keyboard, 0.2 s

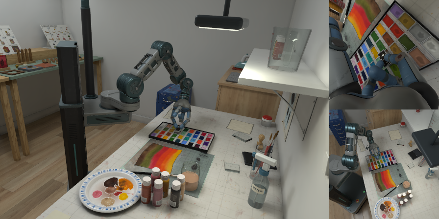R 119 583 1194, -15 75 -64, 30 65 69, 84, tips 0 -126 136, 13 0 159, 0 -23 98, -14 0 159. Base. Camera 629, 2 38 93, 100 -6 0

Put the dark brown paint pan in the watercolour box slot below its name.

> f5
